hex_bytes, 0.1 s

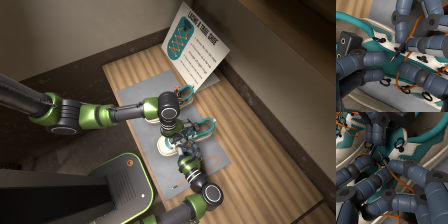R 92 699 161, 7 50 86, 96 21 -20, 0, tips 0 -8 145, 12 4 144, -12 -21 97. L 82 688 200, 56 83 3, -65 47 -60, 14, tips 0 16 130, 12 -15 131, -12 -16 130. Base. Camera 800, 0 91 41, 100 0 0

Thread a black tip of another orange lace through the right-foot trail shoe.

800800800800800800FFF80080080080080080080080080080A80581E800800800E2E800800800800800800800800800800800800
